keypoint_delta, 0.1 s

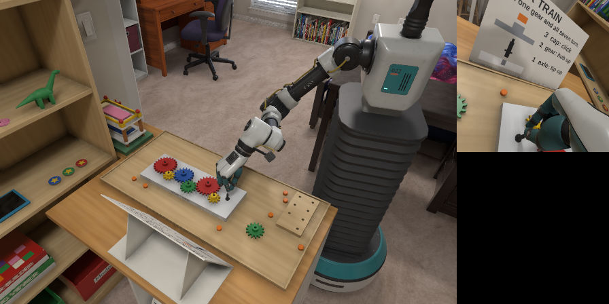R 12 786 731, -1 100 -1, -85 -2 -52, 0, tips 15 41 125, 16 53 126, 6 43 74, -10 40 66, -21 39 60. Base. Camera 886, 1 65 76, 100 -1 0

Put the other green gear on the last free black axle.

R506496492t500492500i499507500m500500500r500500499l500500499 B500500500
